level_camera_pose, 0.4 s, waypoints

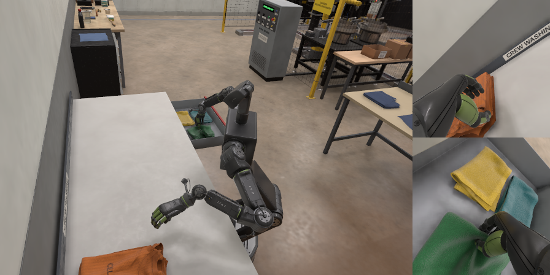R 39 1291 1949, 13 91 -38, -31 40 86, 9, tips 16 39 123, 21 63 126, 4 64 125, -13 58 122, -28 59 109. L -124 1040 798, -38 91 -18, 81 42 40, 43, tips 15 -18 124, 21 -76 125, 4 -76 125, -12 -76 121, -28 -79 109. Base. Camera 2001, 5 58 81, 100 -8 0
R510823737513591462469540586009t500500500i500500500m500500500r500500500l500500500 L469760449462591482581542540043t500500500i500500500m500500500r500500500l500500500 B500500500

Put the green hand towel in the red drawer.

R509823738511594467468535588026t499487501i500504499m500504500r500509500l500510500 L469760449462591482581542540044i500501500r500501500l501500500
